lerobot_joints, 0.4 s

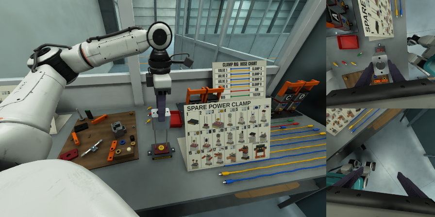R joints 142 76 -98 128 -52 114 -120, 260 -310 327, 0 0 -100, 0 -100 0, 128. L joints 109 56 -89 106 106 -103 7, 422 268 258, 0 0 -100, -72 -70 0, 52. Torso joints 375. Base. Head 36 36. Camera 141 52 540, 65 48 -59, 59 -81 0
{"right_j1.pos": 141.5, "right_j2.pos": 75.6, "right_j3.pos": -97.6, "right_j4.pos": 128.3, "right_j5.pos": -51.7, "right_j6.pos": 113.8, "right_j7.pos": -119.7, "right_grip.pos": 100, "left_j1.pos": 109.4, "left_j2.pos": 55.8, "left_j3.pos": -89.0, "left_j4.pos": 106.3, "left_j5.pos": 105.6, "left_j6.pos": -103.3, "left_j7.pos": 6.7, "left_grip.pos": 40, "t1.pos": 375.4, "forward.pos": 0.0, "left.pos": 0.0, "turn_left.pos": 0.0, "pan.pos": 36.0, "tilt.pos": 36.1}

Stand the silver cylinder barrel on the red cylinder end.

{"right_j1.pos": 141.5, "right_j2.pos": 75.7, "right_j3.pos": -97.6, "right_j4.pos": 128.4, "right_j5.pos": -51.7, "right_j6.pos": 113.8, "right_j7.pos": -119.8, "right_grip.pos": 100, "left_j1.pos": 105.8, "left_j2.pos": 57.4, "left_j3.pos": -89.9, "left_j4.pos": 109.0, "left_j5.pos": 102.6, "left_j6.pos": -99.6, "left_j7.pos": 6.9, "left_grip.pos": 33, "t1.pos": 375.6, "forward.pos": 0.0, "left.pos": 0.0, "turn_left.pos": 0.0, "pan.pos": 36.1, "tilt.pos": 36.1}
